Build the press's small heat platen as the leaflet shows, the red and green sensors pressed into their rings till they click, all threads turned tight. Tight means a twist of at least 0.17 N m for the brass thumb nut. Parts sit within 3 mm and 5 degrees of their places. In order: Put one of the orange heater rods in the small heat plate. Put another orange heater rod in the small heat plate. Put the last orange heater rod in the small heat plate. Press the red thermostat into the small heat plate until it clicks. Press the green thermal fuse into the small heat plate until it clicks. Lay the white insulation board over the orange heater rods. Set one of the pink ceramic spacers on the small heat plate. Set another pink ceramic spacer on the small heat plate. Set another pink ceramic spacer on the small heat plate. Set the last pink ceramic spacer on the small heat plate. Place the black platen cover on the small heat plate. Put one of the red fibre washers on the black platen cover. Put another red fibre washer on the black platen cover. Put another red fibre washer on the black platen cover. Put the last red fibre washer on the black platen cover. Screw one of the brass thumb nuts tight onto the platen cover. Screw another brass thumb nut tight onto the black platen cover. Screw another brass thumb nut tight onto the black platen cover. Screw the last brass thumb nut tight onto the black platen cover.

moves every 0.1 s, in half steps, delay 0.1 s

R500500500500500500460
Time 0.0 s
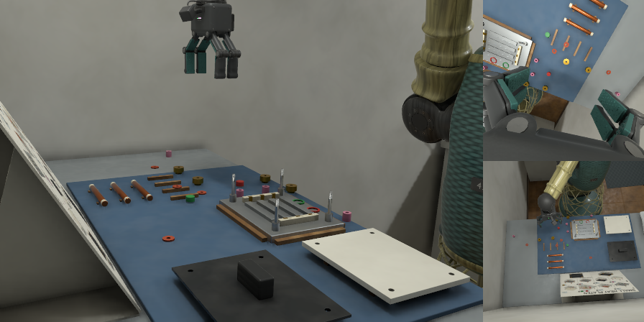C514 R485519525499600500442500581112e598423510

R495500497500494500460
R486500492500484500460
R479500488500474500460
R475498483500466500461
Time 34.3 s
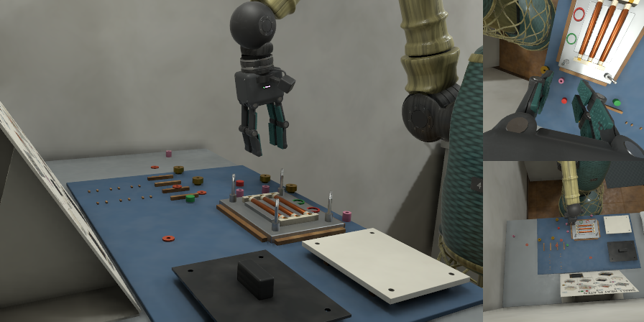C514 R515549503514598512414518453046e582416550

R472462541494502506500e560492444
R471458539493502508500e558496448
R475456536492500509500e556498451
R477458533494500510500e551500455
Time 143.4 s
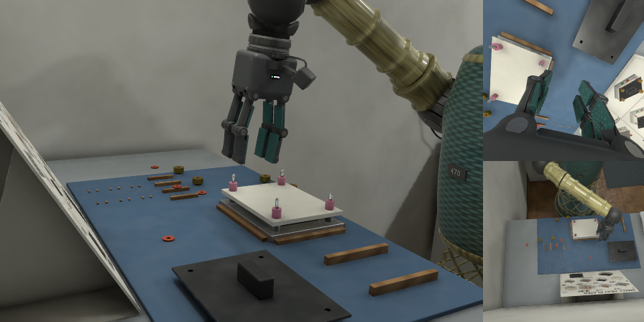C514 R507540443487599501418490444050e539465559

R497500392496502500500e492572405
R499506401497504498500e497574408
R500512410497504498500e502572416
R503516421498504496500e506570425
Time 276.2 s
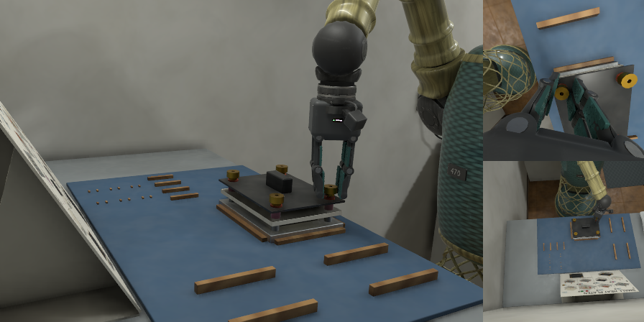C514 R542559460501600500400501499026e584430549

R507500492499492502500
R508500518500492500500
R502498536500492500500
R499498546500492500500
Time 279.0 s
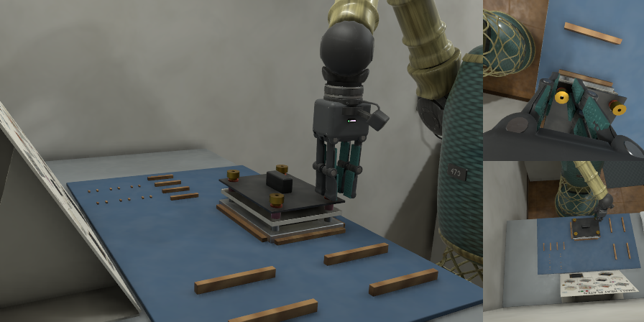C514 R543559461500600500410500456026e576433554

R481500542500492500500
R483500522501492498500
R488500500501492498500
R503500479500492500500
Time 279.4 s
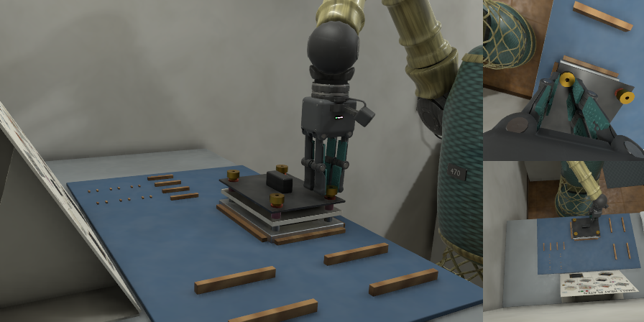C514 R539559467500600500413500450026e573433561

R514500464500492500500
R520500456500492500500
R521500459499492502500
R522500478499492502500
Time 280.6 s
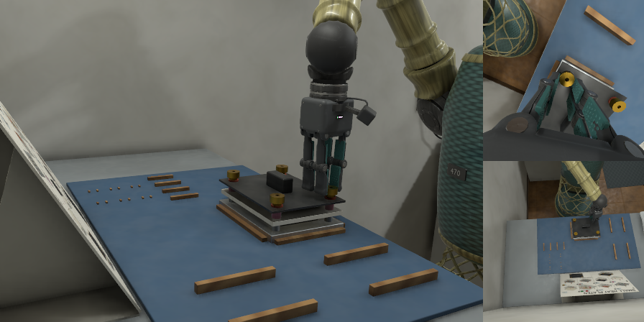C514 R539559467500600499425500434026e568435563

R494500494
hold
hold
R508500482500498500500
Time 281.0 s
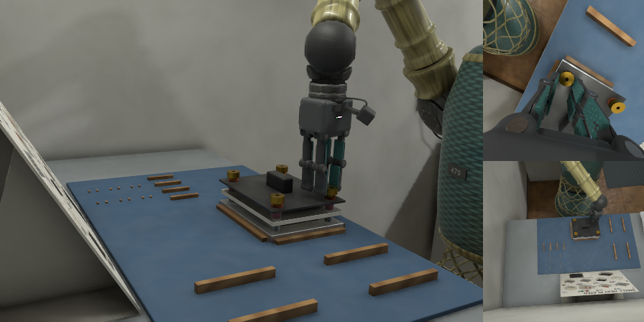C514 R539559467500600500426500433026e566436564

R521500468500494500500
R530500460499492502500
R531500462499492502500
R524500482499494502500
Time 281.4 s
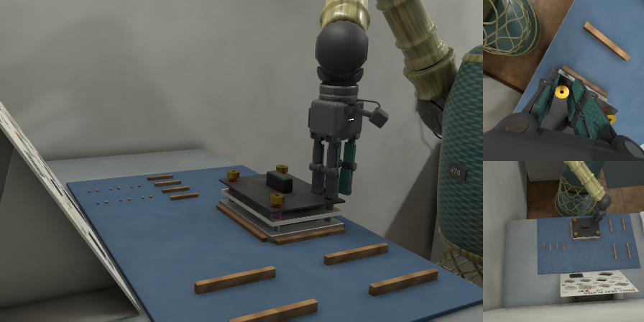C514 R543559461500600501429501429026e567437560

R512500500497494501500
R495500518498492499500
R476500530500492500500
R466500536500492500500
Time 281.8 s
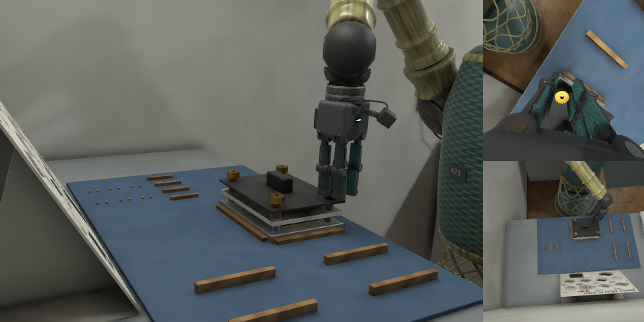C514 R545559461500600500433500426026e568436560

R468498532500492500500
R476498514501492498500
R489500496503492499500
R509502480502492501500
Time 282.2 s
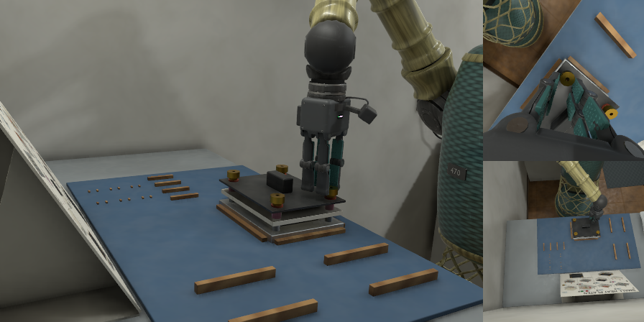C514 R538558466500600500438500421025e563438566

R528500472499492502500
R535500467499492502500
R535500471500492500500
R528500488498492499500
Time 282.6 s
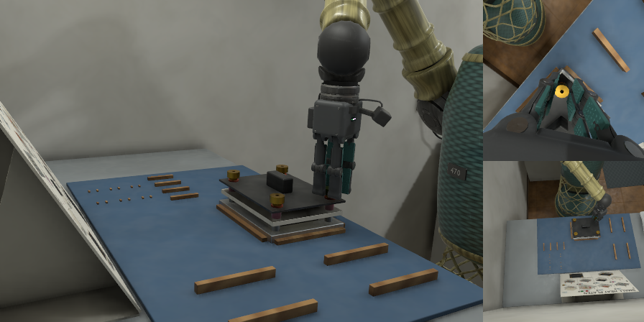C514 R544559461500600501444501417026e564438562

R512500502498492499500
R490500517500492500500
R472500525500492500500
R462500527500492500500
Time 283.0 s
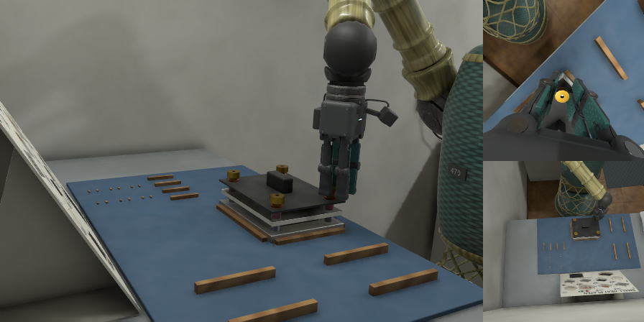C514 R544559462500600500449500414026e564438562

R461500524500492500500
R472500509500492500500
R489500496501492498500
R512500484502492501500
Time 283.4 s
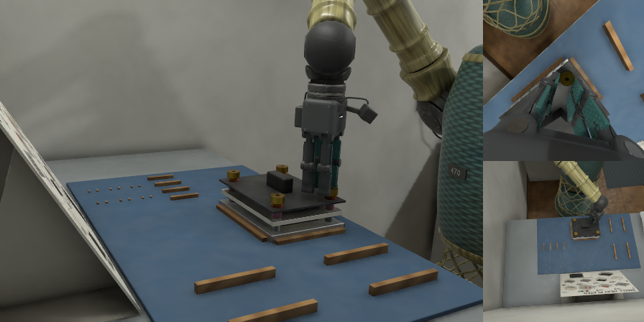C514 R538559465500600500455500411026e560440567

R532500477502492501500
R544500475500492500500
R542500478498492499500
R529500494498492499500
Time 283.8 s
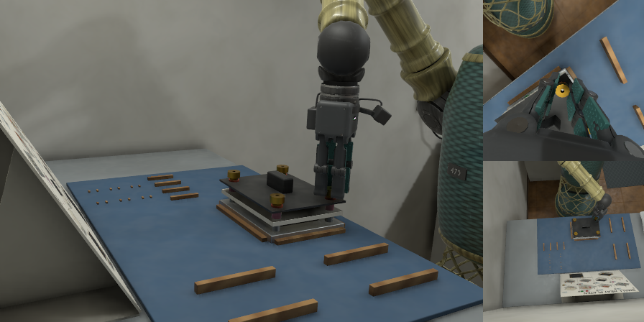C514 R544559462500600501461501408026e561440564

R513500505498492499500
R487500515500492500500
R467500518500492500500
R457500519500492500500
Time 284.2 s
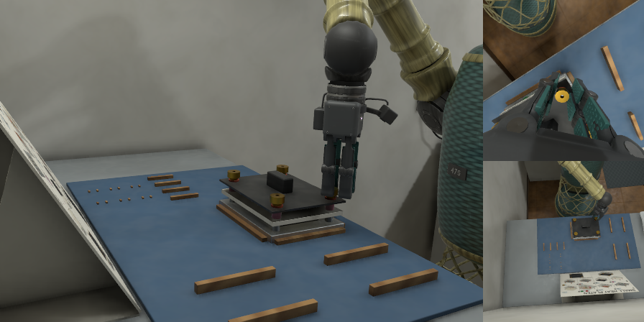C514 R544559462500600500467500406026e561440565

R458500517500494500500
R469500505500494500500
R488500493500492500500e484514500
R515500486500490500500
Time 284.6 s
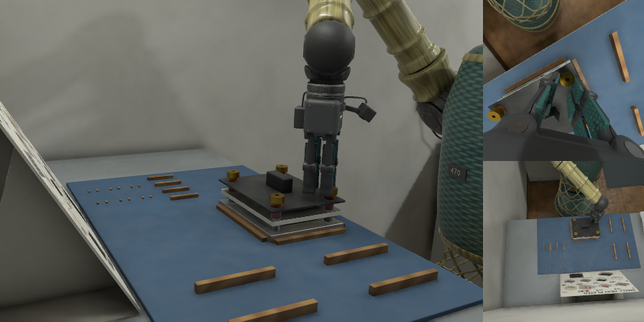C514 R537559464500600500472500404025e556443568

R531500486500492500500
R528500491499492502500
R515498497499500502493
R506500501500542500500
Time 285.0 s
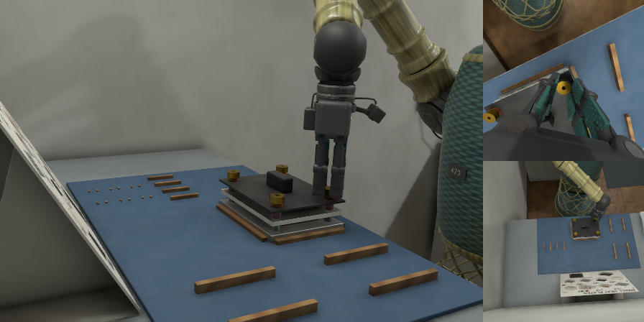C514 R542559463499600500479500402025e556443567

R502500501500586500500
R501500498500606500500
R501498498500606500490
R497498501500588500500
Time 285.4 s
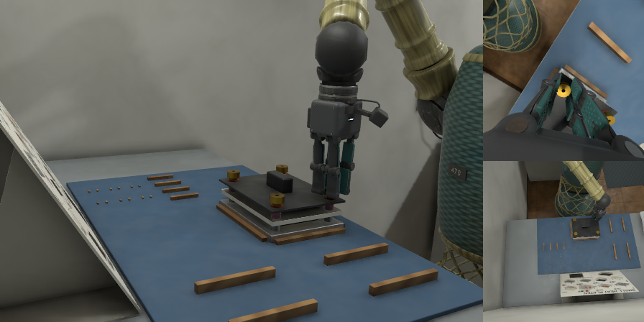C514 R542559463500600500426500433021e566437561

R497498501501566503500
R497498501501556503492
R497498501502552501500
R497498501502534501500
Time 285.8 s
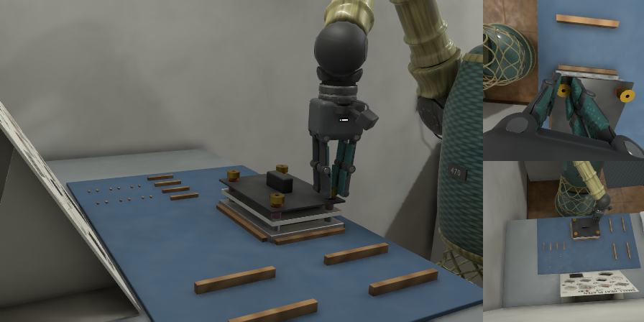C514 R542559463500600500403500475020e578432554

hold
hold
R497498501500504500513
hold
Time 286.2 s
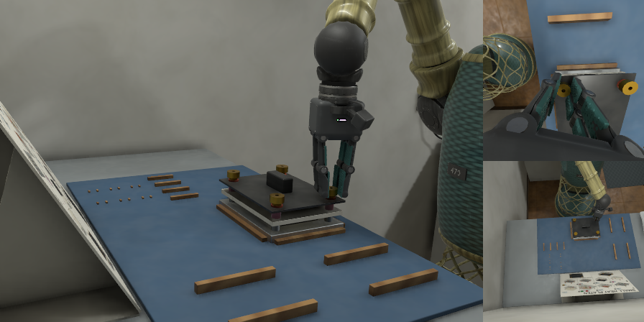C514 R542559463500600500401500485021e581431552

hold
hold
hold
hold
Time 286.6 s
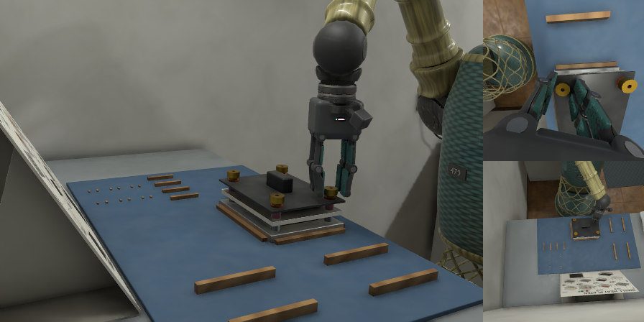C514 R542559463500600500401500486034e581431552

R499472502
R495444504
R483426513499498502500
R466426524500492500540
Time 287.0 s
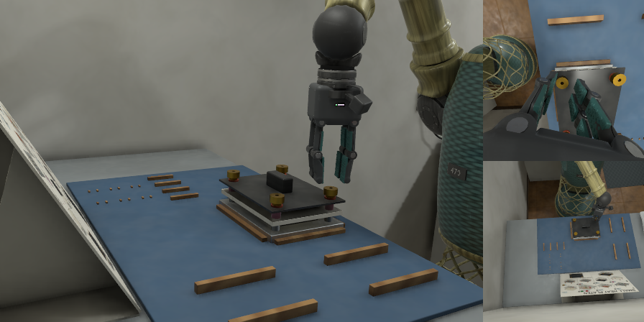C514 R541551464500600500401500486034e582429555

R452434532500484500540
R445448540500476500540
R438452543500472500540
R432450546500474500535
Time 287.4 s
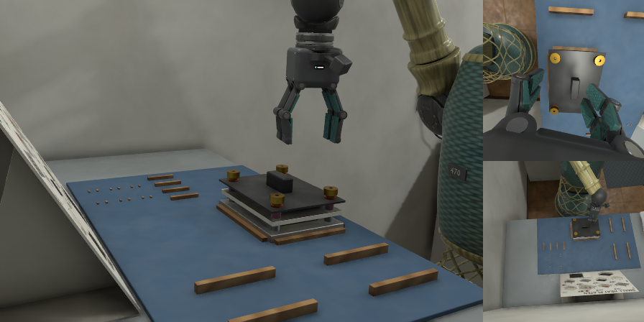C514 R530537471500600500404500472080e579427567

R431448548500476500500
R436450547502478501500
R449462537502482501500
R467476522500488500500
